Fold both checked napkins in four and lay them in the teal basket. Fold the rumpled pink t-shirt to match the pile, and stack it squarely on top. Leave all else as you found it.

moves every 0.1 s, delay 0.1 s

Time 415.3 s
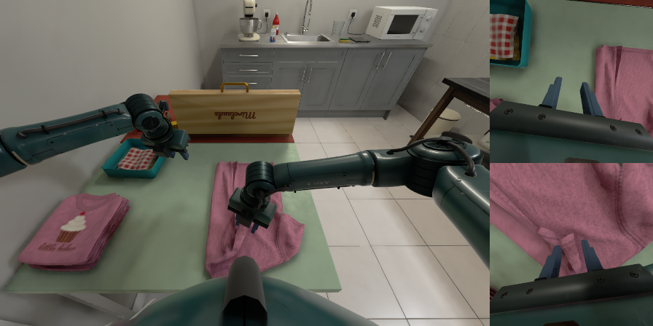C543 R500627318487599506590514459037e580554306 L449598363504591540599503484035e391546290 E500543

R498512501
R499511501
R500510501
R500506500
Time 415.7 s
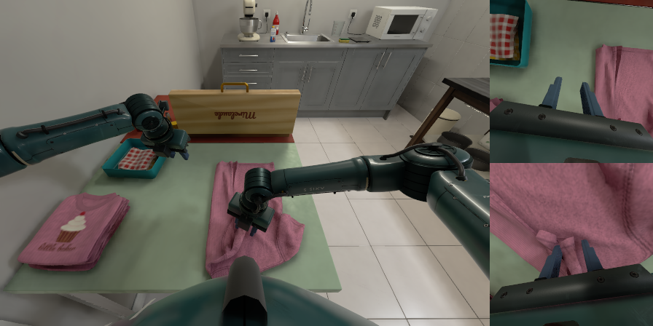C543 R499632318487599506590514459037e579557306 L449598363503591540599503484035e391546290 E500543

hold
R499500500500500500497
R500500500500500500496
hold
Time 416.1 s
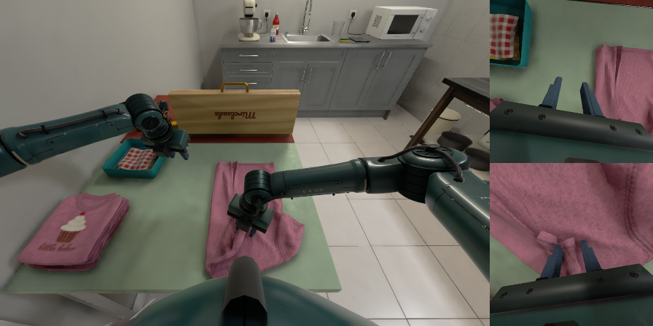C543 R499633318487599506590514459033e579558306 L449598363503591540599503484035e391546290 E500543

R500500500500500500503
hold
hold
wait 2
R501500500500500500497
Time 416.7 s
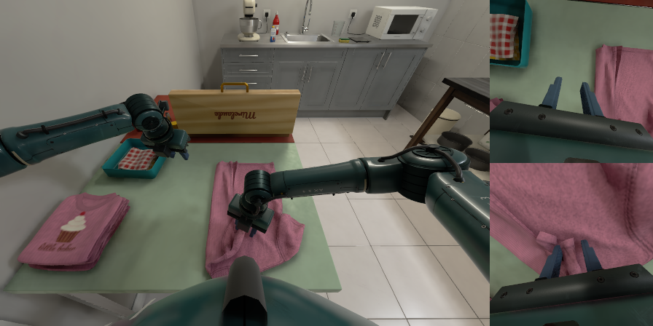C543 R499633318487599506590514459036e579558306 L449598363503591540599503484035e391546290 E500543

hold
R501499499500500500497
R501499499
R502500500500500500497
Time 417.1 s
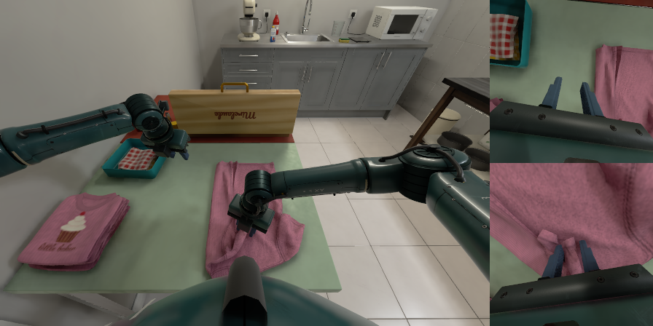C543 R499633317487599506590514459030e579558305 L449598363503591540599503484035e391546290 E500543

R502500500
R502500499500500500497
R501499499
R501499499500500500497
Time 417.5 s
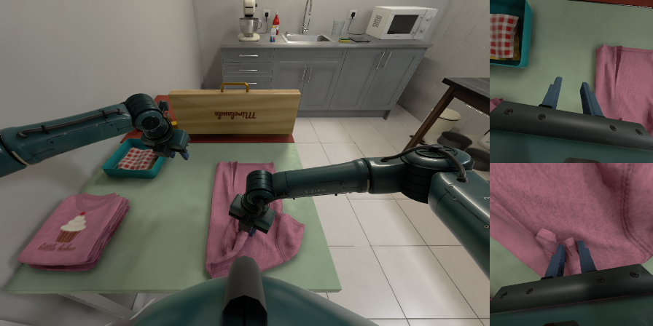C543 R500633317487599506590514459024e580557305 L449598363503591540599503484035e391546290 E500543

R501499499
R501499500500500500497
R502498500
R503497499501503502497
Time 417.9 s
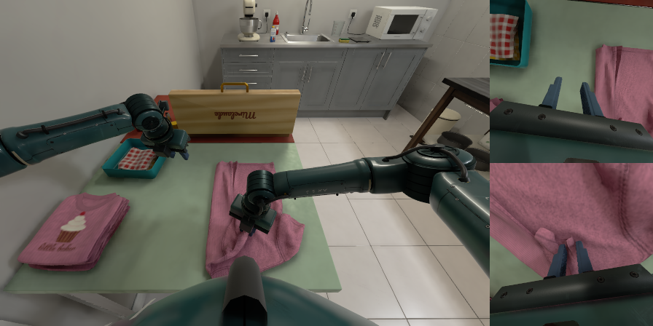C543 R500632317487599506590514459018e580557305 L449598363503591540599503484035e391546290 E500543

R504496498503506504500
R504495498503508505497
R505496498503508506500
R505497498503508506497
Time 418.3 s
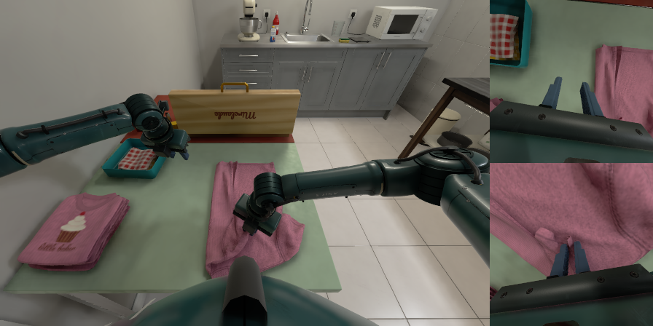C543 R502630317482598511585521452012e584557304 L449598363503591540599503484035e391546290 E500543

R505498497503508505500
R505499497504507505497
R506501497504506505500
R506501497504506504500
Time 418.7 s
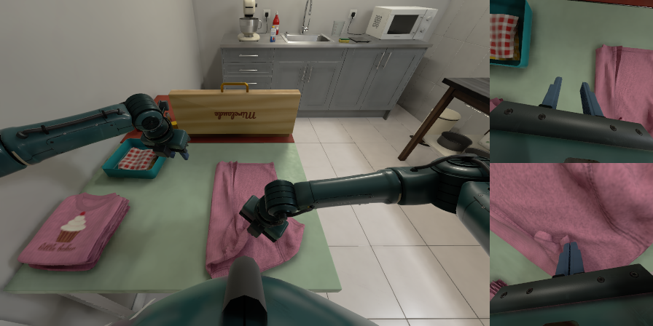C543 R504630315476595518578530445001e591559301 L449598363503591540599503484035e391546290 E500543

R506501497504506504500
R505501496504506504500
R505501496504506505500
R506502496504506505500
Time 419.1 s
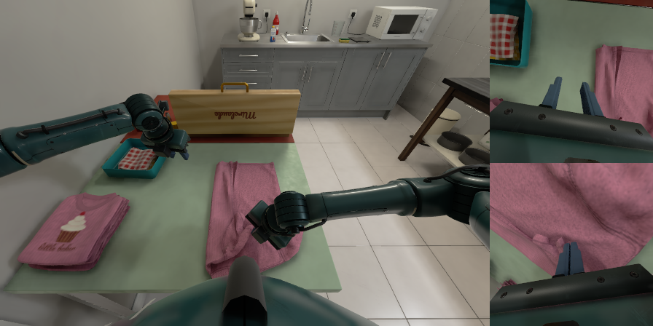C543 R507630314472592525570538440001e596561297 L449598363503591540599503484035e391546290 E500543

R506503496503506504500
hold
R500500499501501501500
hold
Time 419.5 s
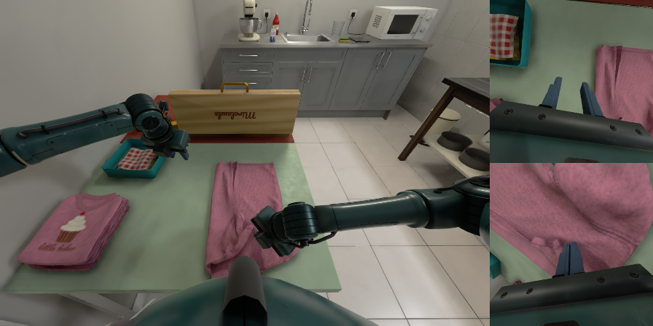C543 R508631312469590530564544437001e599564293 L449598363503591540599503484035e391546290 E500543

R500500500
R501498500500500499508 L500500499
R504490501500498497500 L501500493500501500500
R506481501501496495510 L501500487499502500500e494496495
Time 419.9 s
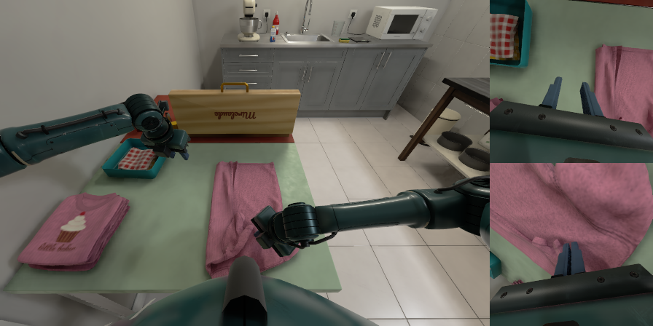C543 R508630312469590531565543437007e600564293 L449598362503591540599503484035e391546290 E500543

R509477503501496494500e502478507 L501500483499502500500
R509478503501496494507 L502500483499502500503
R510481505501495494500 L503500482499502500500
R510484505501495494500 L504500482498503500500
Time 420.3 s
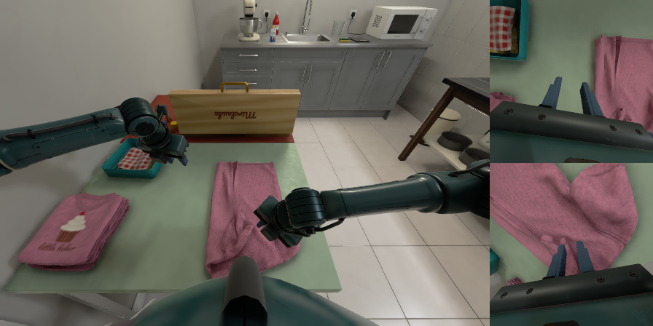C543 R512621314475592531572539442020e600556296 L450598355505592539598503481035e388545287 E500543

R511486510502494493500 L505500482498503500500
R513488515503493493503 L505500482499502500500
R515489523504492493500 L507500481500502500500
R517489529504491493500 L510500480500503499500
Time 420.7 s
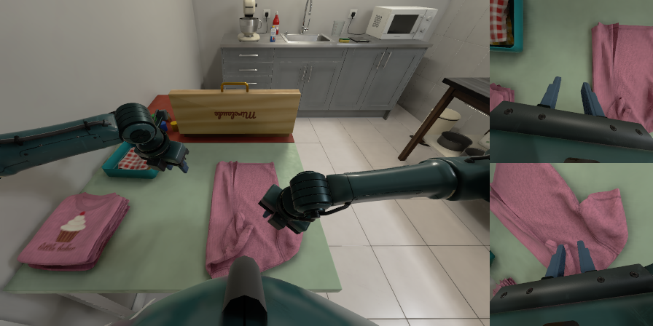C543 R517615319481593532581533451023e602550296 L452598347506593537597503478038e386545285 E500543

R518489535504491493500 L514501479500503499500
R518490539504491493504 L518502478500503499500
R518491543504492492500 L523503476500503499500
R516493544504492492500 L525503475500503499500e509502508
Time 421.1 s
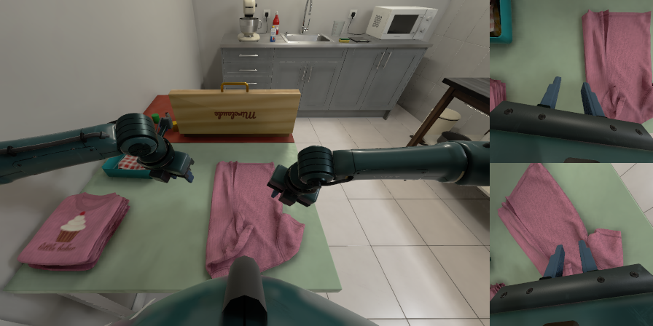C543 R525611334486593535589527464027e604544295 L458598338509592537596502473038e385546284 E500543

R514494543504491493500 L528504476500503500500e511500512
R512495540504491493503 L530504477501503499500
R509496537504491493500 L532504477501503499500
R506498532504492493500 L531504479500503499500
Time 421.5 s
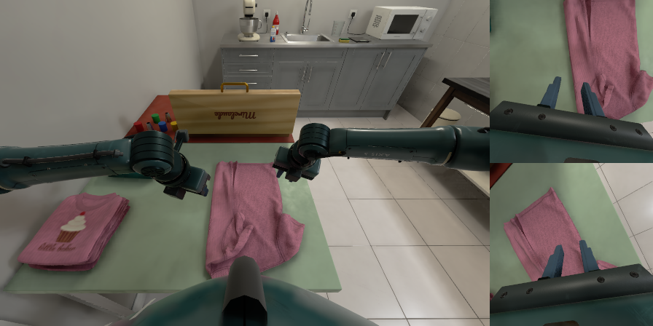C543 R530608352491592539596519477030e602540297 L470600328511592538595501469038e390547289 E500543

R503500528504494494500 L532504481500503499500
R501502525503495496500e489497507 L532505483500503499503
R499505523503496497500 L531505486500503499500
R499507522503496497500 L529505489
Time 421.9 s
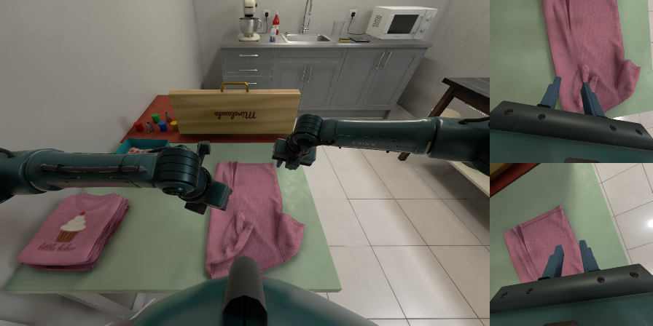C543 R531608364495590543598512487030e597539300 L484602320514592538594500465041e399550296 E500543

R499510521502496496500 L528505492501502499500
R499512520502496496500 L526506494
R498514519502496496500 L526507494501502499500e525505510
R497516517502496497500 L527507494502502499500e526503510
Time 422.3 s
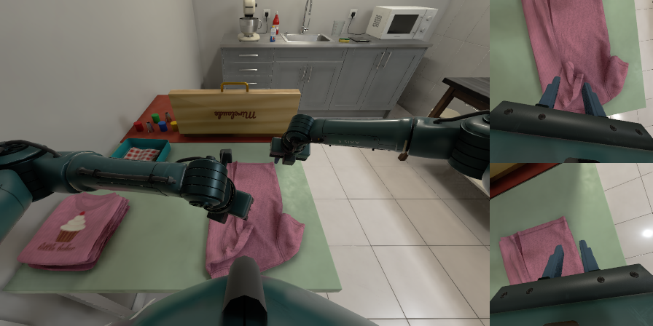C543 R531612373497589546599507493030e591541303 L495604317516591538593500463041e410554301 E500543

R496518516503497497500 L527508495e527507508
R496520515503497497500 L526509496501501500500e526508507
R494522514502496496500 L526509496501501499500
R494521512502496497500 L527510495502501499500
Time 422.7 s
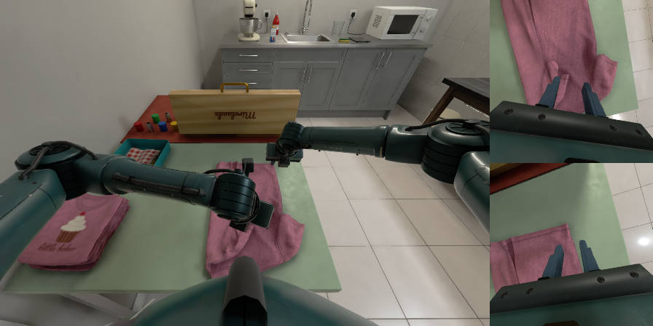C543 R529621380499587549600503498030e584546306 L506608315517590540592500461041e421556305 E500543

R496514507 L528510496
R499505503501499499500 L528511497501501499500
L527511497501502499500
L527512497502502499500
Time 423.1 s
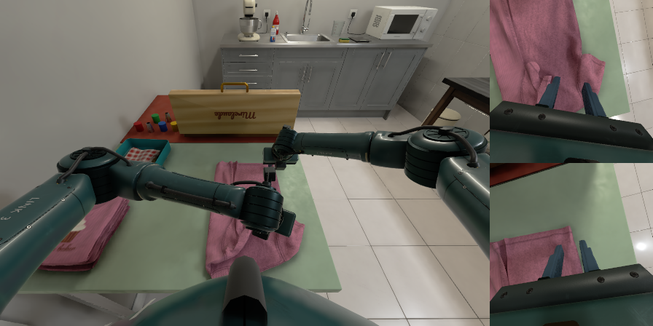C543 R527625382499587550600500502030e579549307 L518612313518589541592500460041e433560306 E500543

L528513498
L528513498501501499500e527506498
L528513499501501499500e526504498
L526512499502501499500
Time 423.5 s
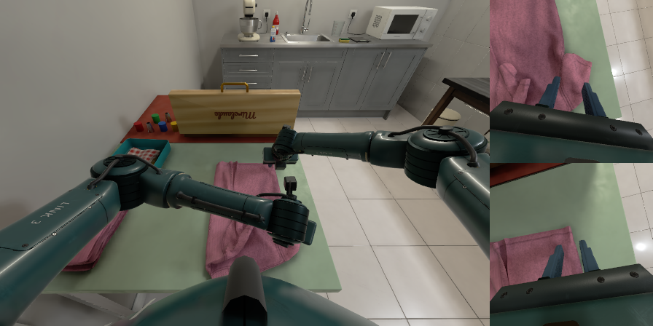C543 R527625382500587550600500501030e579549307 L530618312520588543591500458041e444564306 E500543

L516508499501501500500
L506503500
hold
hold
